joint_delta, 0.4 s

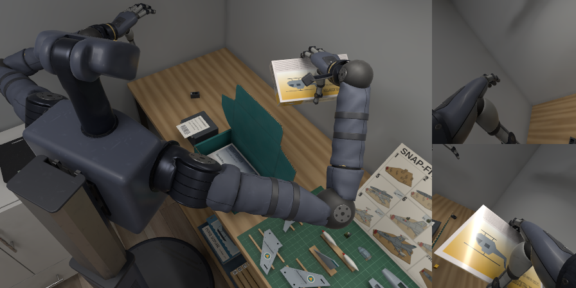R joints 50 65 -11 102 94 -76 -12, 538 -344 1232, 30 23 -92, 73 56 38, 96, tips 16 -26 115, 21 119 115, 4 119 117, -12 118 115, -28 112 97. L joints 59 75 -44 134 31 -55 61, 546 258 1219, 67 -9 -73, -72 10 -68, 96, tips 16 30 112, 21 -123 113, 4 -123 115, -13 -124 111, -29 -120 89. Torso joints 739. Base. Camera -260 -455 1837, 57 30 -76, 46 -89 -1

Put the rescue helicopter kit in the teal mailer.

R489510513511509503503500t496511504i500489504m500491503r500492503l499502498 L500511504512502498507500t500500500i500501500m500500500l500499499 B484500498
